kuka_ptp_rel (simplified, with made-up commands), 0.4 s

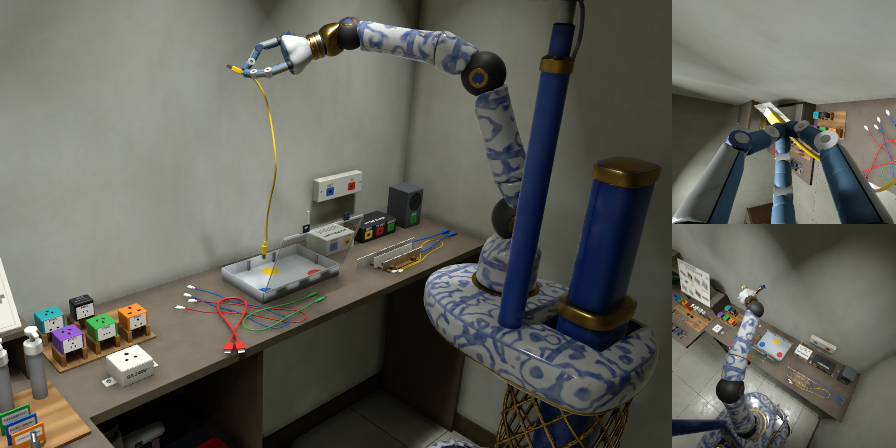R joints -43 15 -18 72 -122 -45 -52, 551 419 1378, 43 83 -36, -29 -26 -92, 0, tips 0 -6 147, 7 4 148, -8 3 148. Torso joints 532. Base. Camera -658 1169 1556, 71 -61 -36, -64 -77 5

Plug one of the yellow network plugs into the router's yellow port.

PTP_REL {A1 13.87, A2 1.17, A3 -2.21, A4 -4.50, A5 5.08, A6 -20.87, A7 -9.70}
GRIP(0.6)
